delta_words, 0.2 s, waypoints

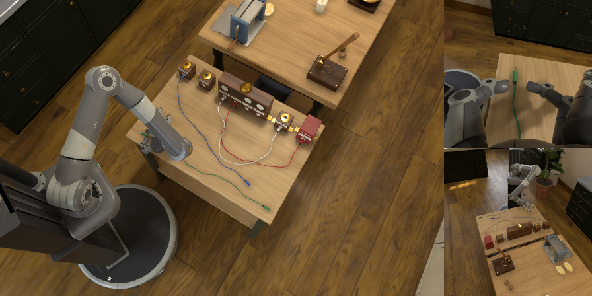R -340 1426 624, -63 61 49, 52 -15 84, 30, tips 0 -27 158, 30 125 157, 0 26 160, -30 125 157. Camera 1466, 0 93 36, 100 0 0

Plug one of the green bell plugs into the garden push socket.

R left 15 down 15 away 8 close 6t500502500m500495500r500501501
